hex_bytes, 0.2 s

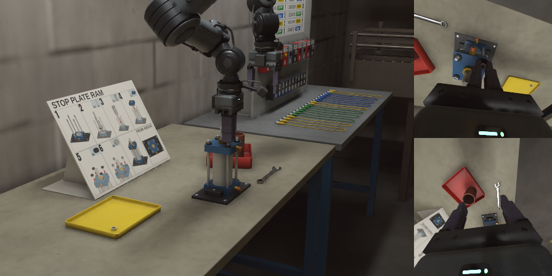R 187 310 1748, 0 100 0, 90 0 -44, 76. L 63 389 1431, 0 100 0, -39 0 -92, 12. Base. Camera 564, 0 26 96, 100 -1 0

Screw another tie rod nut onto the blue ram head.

80080080080080080031F7FB800837800800800E96800800800
